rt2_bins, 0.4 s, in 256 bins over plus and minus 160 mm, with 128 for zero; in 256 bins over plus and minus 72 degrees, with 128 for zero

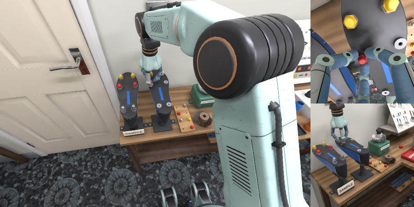R 532 141 201, 0 -1 -100, -79 -62 0, 18, tips 0 -17 146, 17 4 146, -12 12 146. Base. Head -9 52. Camera 55 198 647, 61 -10 -79, -16 -99 0

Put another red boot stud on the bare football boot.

0 128 128 130 128 128 128 219 128 128 128 127 128 128 128 128 128 128 128 128 128 128
